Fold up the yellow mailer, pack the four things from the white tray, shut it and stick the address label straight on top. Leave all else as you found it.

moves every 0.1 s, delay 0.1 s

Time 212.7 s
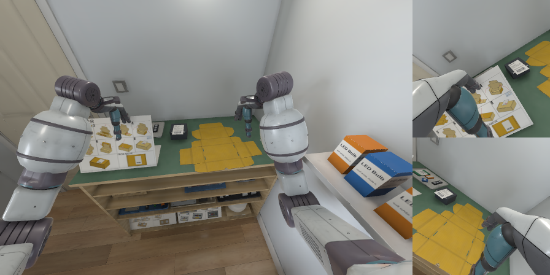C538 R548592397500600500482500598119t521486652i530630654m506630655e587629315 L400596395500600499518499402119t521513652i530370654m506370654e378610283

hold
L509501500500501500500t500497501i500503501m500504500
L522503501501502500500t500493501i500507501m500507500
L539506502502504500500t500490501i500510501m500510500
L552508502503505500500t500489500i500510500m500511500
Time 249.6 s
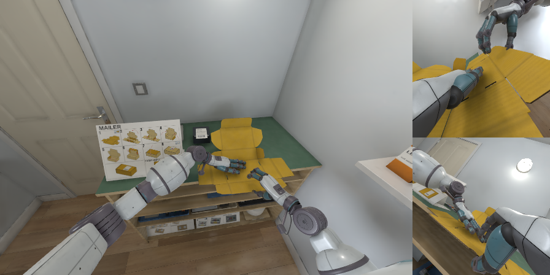C538 R562650357471577557465436569059t521516653i530596655m505596655e617644203 L530674385523597505405524480037t572372591i537322618m506309623e418626298

R496475525485500493500t501506500 Li501506507
R496481530485500493500 Lm501514514
R496486532486500493500t501508500 Li501506506
R496491532489501494500t500509499 Li501506506
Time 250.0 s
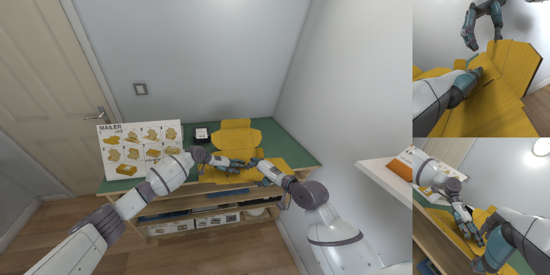C538 R561642366479589540460455580061t522515654i530596655m505596655e616649227 L530674386524597505405524480036t572372591i538322618m506310624e418626297

R496495532t500511499e499501548 Li501507507
R497500530498500499500t500511499e494502534 Li501508508
R497506528t499511499 Lm501514515
R498508524
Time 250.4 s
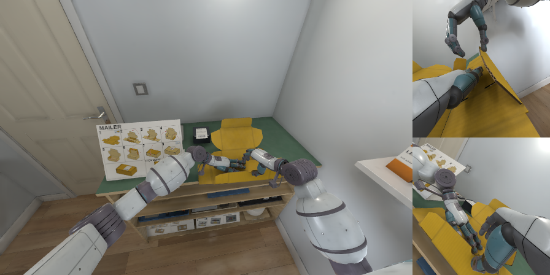C538 R560641377483593534459462583056t523519653i530596655m505596655e615649243 L530674386523597506405524480035t572372591i538324620m506310625e418626298

R499506514 Li500506506m501514514
R500503506
Rt498507499
Li499506506
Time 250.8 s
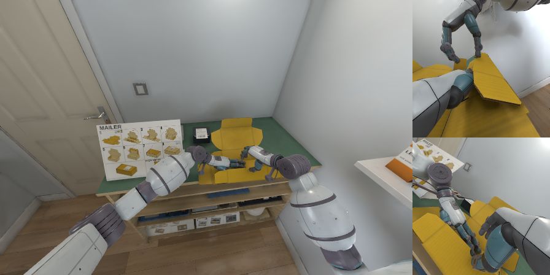C538 R559642382483593533459463583055t523520653i530596655m505596655e615649246 L530674386524597505405524479035t571372591i538324621m506310625e418626298

R501502500t498505500i500497500m500497500 Lt501500500m500515514
R502500491t499507500i500494500m500493500
R504498480502500501500t499509500i500491500m500495500 Lt501500500i499504505
R506498469503500502500t499504500i500495500m500495500
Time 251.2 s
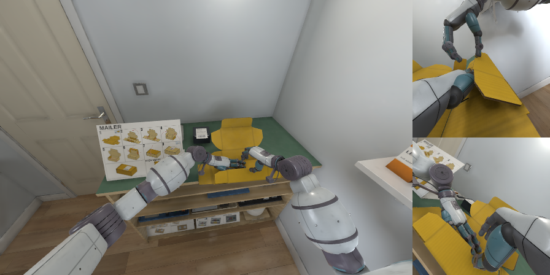C538 R560641377483592534459462583044t522526653i530590655m505591655e616649241 L530674386524597505405524480035t573372591i538324621m506310625e418626297

R509501465503501504500t500497500i500495500m500495500 Li499505505
R515506468501504508500t500502499i500498499m500498499e494501449 Li499504505m501515515
R523509477498508514500t500505499e487503454 Li499504504
R530511487493513520500t500508499i500497499m500499499e484505466 Li500503504
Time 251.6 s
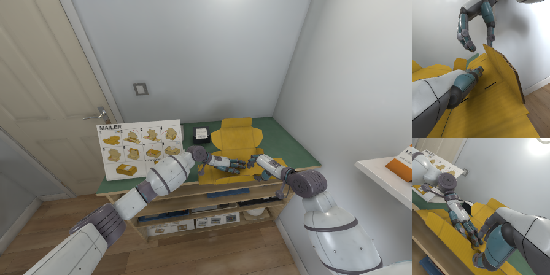C538 R565642365475589537468456584038t522528653i530586654m506587654e614650223 L530674386523597506405524480035t573372592i537324621m506310625e418626298

R535512495489515523500t500506499i500497500e483506478
R537511499487516524500t500505499i500497500m500498500 Li500503503m502515515
R537510501487517525500t499496501i500503501m500501501 Li500503503
R536511500487517525500t499497501i500502501
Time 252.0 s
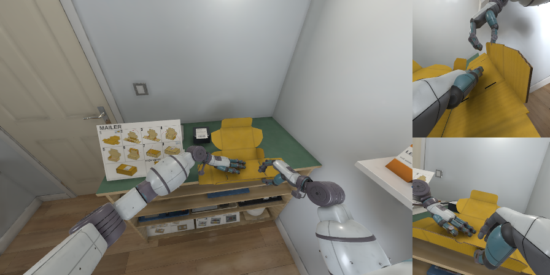C538 R579646363452582531502466594031t522533652i530583654m506586654e607652216 L530674386523597506405524480035t573372592i538324621m506310625e418626298

R536510500487517525500t500505500i500496500m500498500
R536510501487516524500t500499500i500501500m501500500
R536510503488515522500t500499500i500501500m500499500 Li499503503
R536511506489510517500t500497501e499503510 Li499502502
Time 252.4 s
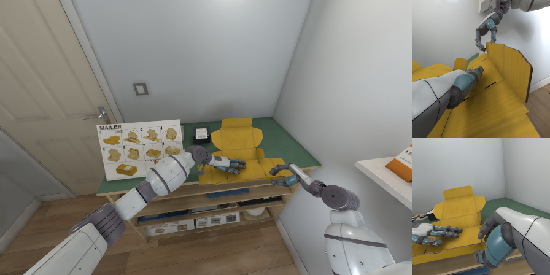C538 R592649363433567530531489594033t521532653i530585654m506586654e602654216 L530674386523597506405524480035t573372592i538324620m506310625e418626298

R534511510492504510500m500499500 Lm502516516
R530510514495499503500
R523509516497499499500 Lm502517516
R512504518498508496500
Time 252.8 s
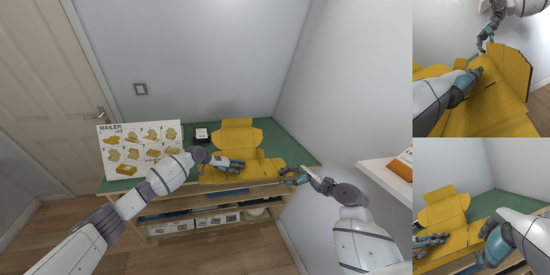C538 R604652368427564526534500594033t521531653i530585654m506585654e608653222 L530674386523597506405524480035t573372592i538323620m506310625e418626297

R502501518498516495500 Li499502502
R496498518498520495500
R492497521496521493500
R482495526493521490500e458517531 Lm502517516
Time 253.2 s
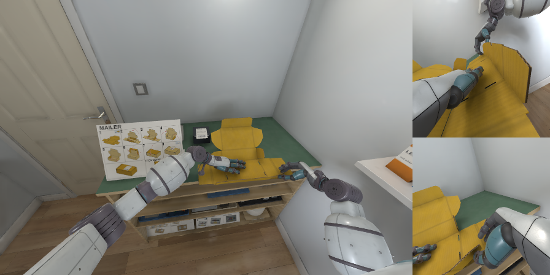C538 R605652376440569540556501583034t521530654i530585654m506585654e599657227 L530674386523597506405524480035t573372592i537323620m506310625e418626298

R472492528492517488500e459514541
R464492524492510489500e470509538
R461495515493504491500 Li499501501
R462501503495501494500e494501508 Lm501517517
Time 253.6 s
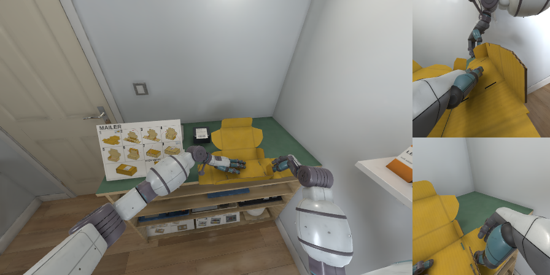C538 R593650384457581540569500572033t521532653i530585654m506585654e586661240 L530674385523597506405524480035t573372592i538323620m507310625e418626297

R465504493e505499491
R472506486e503500482
R479507484t501499499e495502481
R486505485e497501482
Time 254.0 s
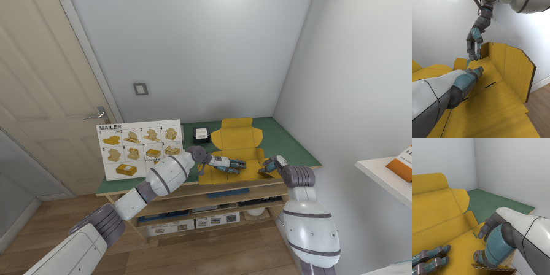C538 R581652379460583539569499572033t522532653i530585654m506585654e586661236 L530674386523597506405524480036t573372592i537323620m506310625e418626297

R492504489t501498500e507498485 Li500501502
R497502494t500498500e509497492
R500502499 Lm502518517
Rt499499500
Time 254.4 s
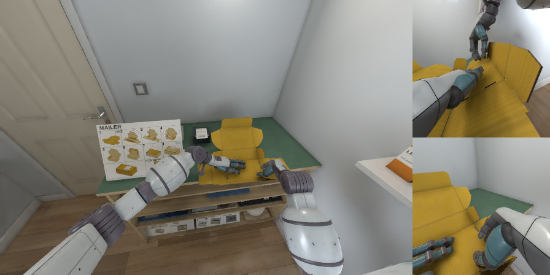C538 R579653376459583539569500572034t522530653i530585654m506585654e587661231 L530674386523597506405524480036t573372592i537323620m506310625e418626297

Li500501501
Rt499499501 Lm502518517
Rt499500501
R501502501
hold
Lm501519517
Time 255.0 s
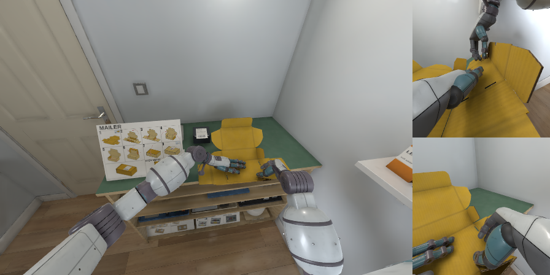C538 R579653376459583539569500572034t522530654i530585654m506585654e588661231 L530674386523597506405524480035t573372592i537323620m506310625e418626297

Li500501500
hold
Ri500501500m500501500 Li501500500
R502492507498497498500t499496499i500505500m500504500 Li500500501
R504481513496493496500t499491499i500508500m500508500 Li500500501
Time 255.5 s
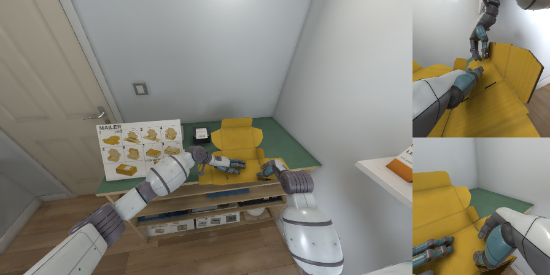C538 R579653376459583539569500573035t521530654i530585654m506586654e589661233 L530674386523597506405524480035t573372592i538323619m506310625e418626297

R504468518495486494500t499486499i500510500m500510500
R502463516495478492500t500487500i500510500m500511500
R500464508495472491500i500508500m500509500 Li500501500
R499473497495469489500t501497500i500505500m500505500 Li500500499m501519518
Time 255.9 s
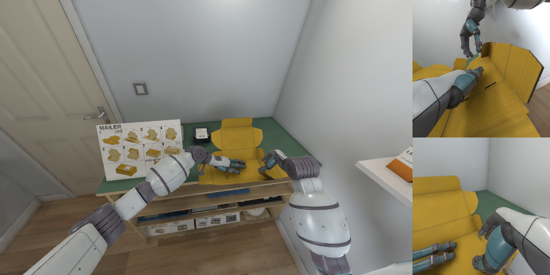C538 R580640381461589524550499586061t521516653i530597654m506598654e608652249 L530674385523597506405524480036t573372592i538323620m506310625e418626297

R497484487496469488500 Li500501500
R496493481497469487500 Li500501501
R495498477497469486500 Li500501502
R495500476498469486500 Li500501502
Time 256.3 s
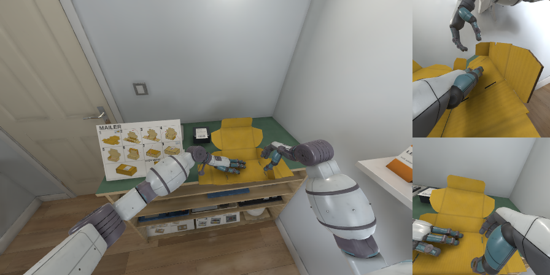C538 R579634374473596505509498600065t521515653i530601654m506601654e628640253 L530674386523597506405524480036t573372592i538323619m506310625e418626297

R494501475498469486500 Lm501520519
R494501475497470486500 Li500500501
R495507476497473487500
R496516478497477489500e518483495 Li499500500
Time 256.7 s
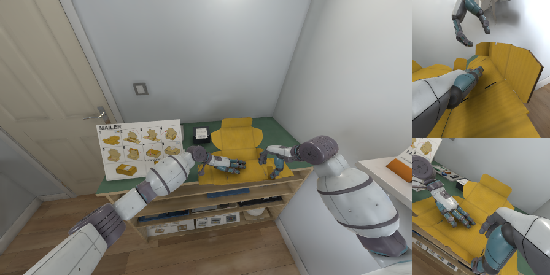C538 R578634363494600495467503594065t521515653i530601654m506601654e641628253 L530674386523597506405524480036t573372592i538322619m506310625e418626297

R496529486498484493500e506495490 Li500500499
R497538498499491497500e498504491 Li500500499
R497537515e492508503
R497527530499499500500e489508518
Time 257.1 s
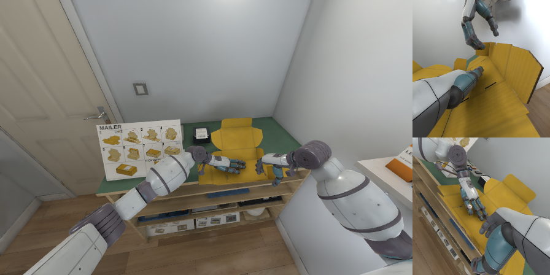C538 R577646359505600492450509586065t521515653i530601654m506601654e642628250 L530674386523597506405524480035t573372592i537324621m506311626e418626298

R497513536e488505527
R497508532 Li501499497m502519518
R497507522 Li500498497
R498508512t499501501 L499511498i500498496m501519517
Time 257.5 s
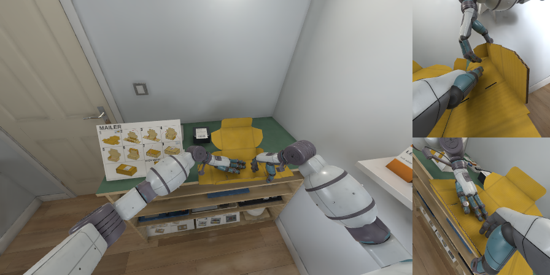C538 R576652372505600492449510586066t522514653i530601654m506601654e638630260 L530674386523597506405524480035t573372592i538324621m507311626e418626297

R500510505 L500506499i500498496
R501511502 L502499500i500498495
R501508501 L503493501498501507500i500497494
R500504501 L503490501i500497496m501516514
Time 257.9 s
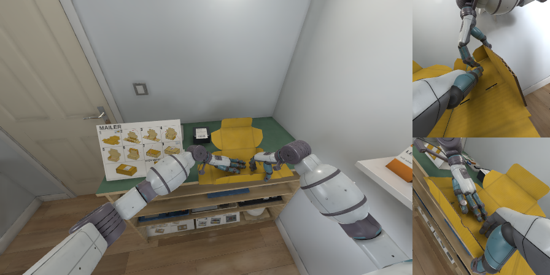C538 R576655374505600492449509586066t521514654i530601654m506601654e637631260 L531672386522597505405523480033t573372592i537323619m506315630e418625299

L499489500498501505500i500500501m501514512
Rt500501500 L493488497m501509507
Ri500501500 L484486495e484489503
L476484494499501502500i500501501m500496497
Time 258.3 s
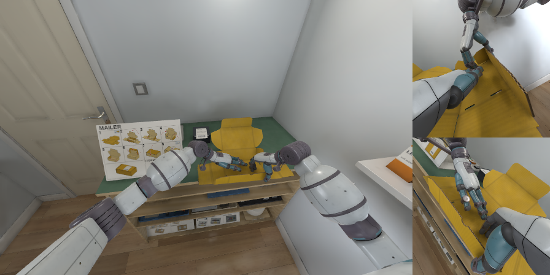C538 R575655374504600493449509586066t521514654i530600654m506601654e637631259 L529666385519598504404519480027t573372592i537322619m507328642e415621300

Rt500502499i500502500 L464479492m499486488
L455476488m499484486
L448474485499498500500m499489489
Ri500502501 L447476482499496500500
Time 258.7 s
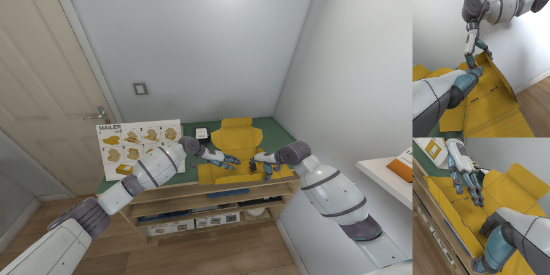C538 R575655374504600493449509586064t521516653i530600654m506601654e637631259 L514657381517598504403518481034t573372591i537323619m507314630e400618295

L448480479499494500500
Rt500499500 L451483477499492500500m500499499e453491468
L461488476499488500500
Rt500499501i500503500 L473492477499485500500
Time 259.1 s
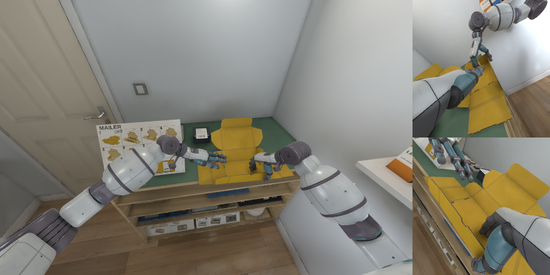C538 R576655374504600493449508586065t521516653i530600655m506601654e637631259 L493648373517598506406518471035t573372591i537323619m506311626e381614283

L487497484499489500500
hold
L500501500
hold
